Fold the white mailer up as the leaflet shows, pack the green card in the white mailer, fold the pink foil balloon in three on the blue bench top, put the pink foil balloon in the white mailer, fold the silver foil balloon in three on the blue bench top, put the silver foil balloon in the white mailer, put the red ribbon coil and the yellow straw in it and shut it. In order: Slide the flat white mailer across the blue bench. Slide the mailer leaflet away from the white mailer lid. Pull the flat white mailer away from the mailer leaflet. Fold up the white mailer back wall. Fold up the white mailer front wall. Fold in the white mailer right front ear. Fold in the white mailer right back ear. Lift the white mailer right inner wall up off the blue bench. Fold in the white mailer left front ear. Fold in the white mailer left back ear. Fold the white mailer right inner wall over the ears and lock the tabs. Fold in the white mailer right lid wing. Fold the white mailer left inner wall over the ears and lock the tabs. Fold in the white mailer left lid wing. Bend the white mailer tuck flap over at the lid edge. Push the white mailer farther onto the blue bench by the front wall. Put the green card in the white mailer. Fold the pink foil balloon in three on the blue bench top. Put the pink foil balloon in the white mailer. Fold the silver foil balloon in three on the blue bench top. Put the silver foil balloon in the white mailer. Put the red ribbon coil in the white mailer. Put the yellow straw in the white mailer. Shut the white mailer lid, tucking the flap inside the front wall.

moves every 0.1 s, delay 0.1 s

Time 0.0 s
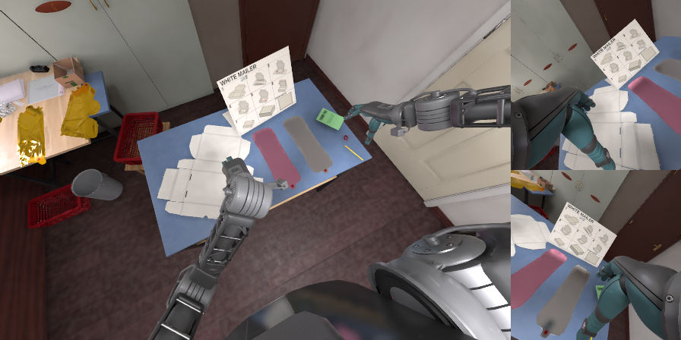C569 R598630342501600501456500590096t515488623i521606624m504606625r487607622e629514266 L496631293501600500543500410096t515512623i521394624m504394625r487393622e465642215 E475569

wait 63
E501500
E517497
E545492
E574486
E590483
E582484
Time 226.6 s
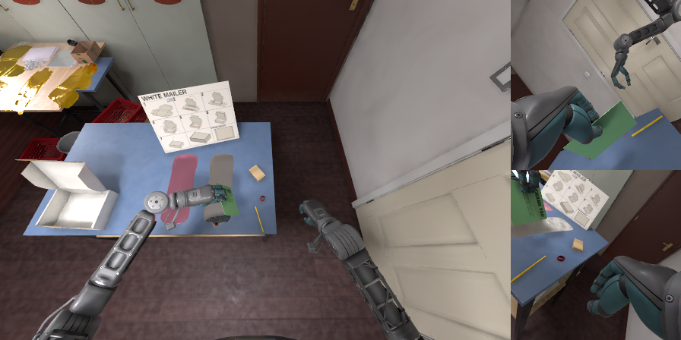C564 R556674285499600505474494596016t515531625i521563625m504562626r487563621e608635181 L472665296554583516420556478000t515459623i520448625m504447623r488450621e395632203 E500564

L475488463497508505500
L485492478498505504500
L495497493
hold
hold
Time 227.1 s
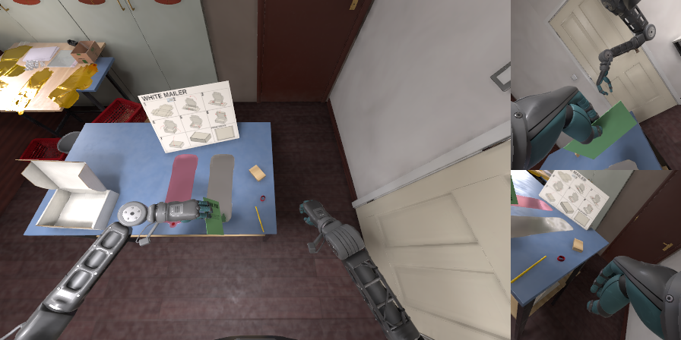C564 R556674285499600505474494596016t515531625i521563625m504562626r487563621e608635181 L462660281549587509414549485000t515459623i520448625m504447623r488450621e384621194 E500564

hold
hold
L500501500
L499501500
hold
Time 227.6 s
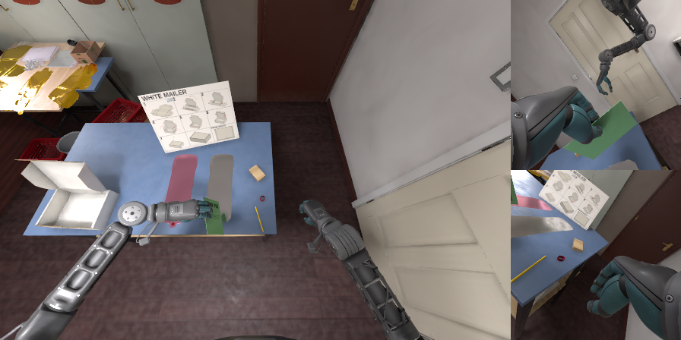C564 R556674285499600505474494596016t515531625i521563625m504562626r487563621e607635181 L462660281549587509414550485000t515459623i520448625m504447623r488450621e384621195 E500564

hold
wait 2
B500505500
Lt501491497i500511495 B500511500
B500518500
B500524500
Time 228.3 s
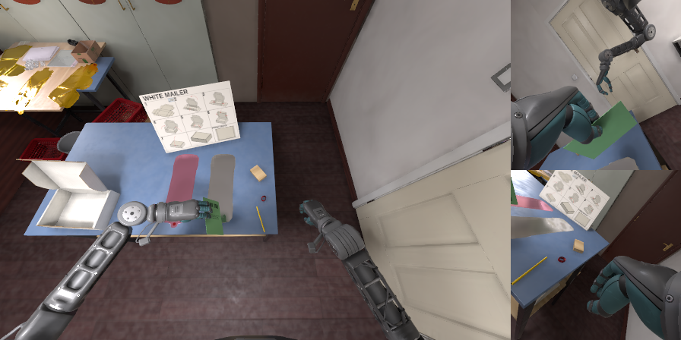C564 R556674285499600505474494596016t515531625i521563625m504562626r487563621e608635181 L462660281549587509415550485000t515459623i520448625m504447623r488450621e385621194 E500564

B500530500
B500536500
B500541500
B500546500
B499550500
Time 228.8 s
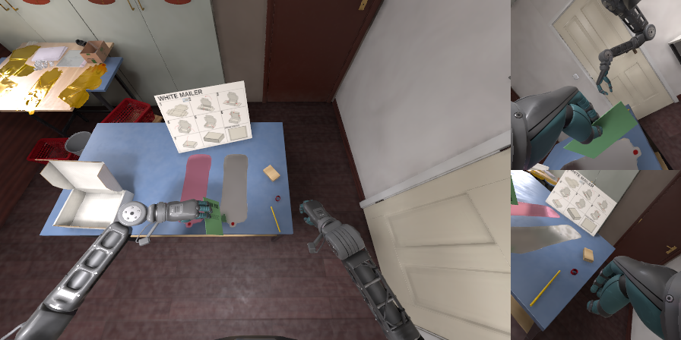C564 R556674285499600505474494596016t515531625i521563625m504562626r487563621e610635181 L462660281549587509414550485000t515460623i520448625m504447623r488450621e386621194 E500564

B499554500
B500559500
B500563500
B500566500
B500568500
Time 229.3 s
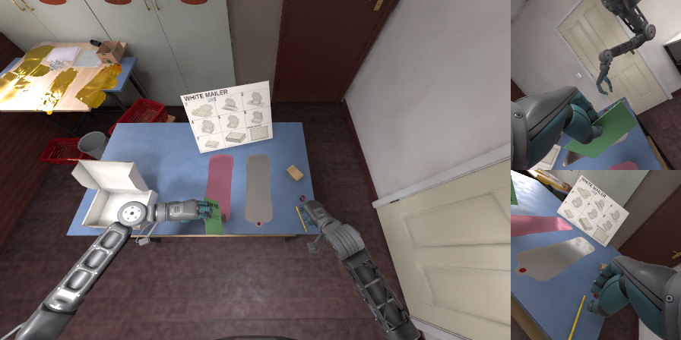C564 R556674285499600506474494596016t515531625i521563625m504562626r487563621e611635181 L462660281549587509414550485000t515460623i520448625m504447623r488450621e387621194 E500564

B500570500
B499572500
B499574500
B500575500
B500575500
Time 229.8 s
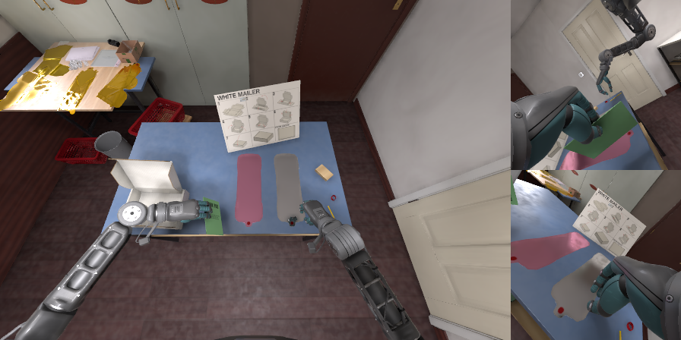C565 R556674285499600505474494596016t515531625i521563625m504562626r487563621e612635181 L462660281549587509414550485000t515460623i520448625m504447623r488450621e388621195 E500564

B500574500
B500573500
B499572500
B499571500
B500569500
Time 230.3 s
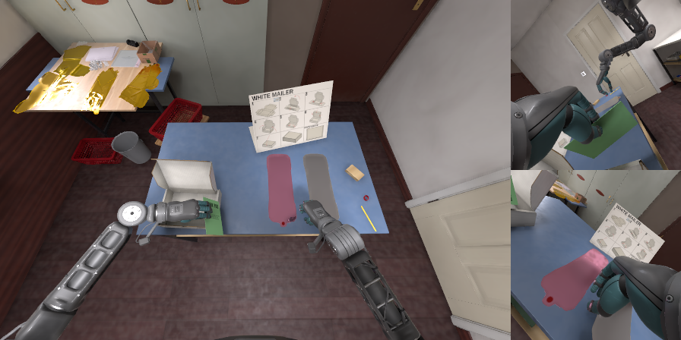C564 R556674285499600505474494596016t515531625i521563625m504562626r487563621e611635181 L462660281549587509414550485000t515460623i520448625m504447623r488450621e388621195 E500564

B500566500
B500562499
B500558499
B500555500
B499551501
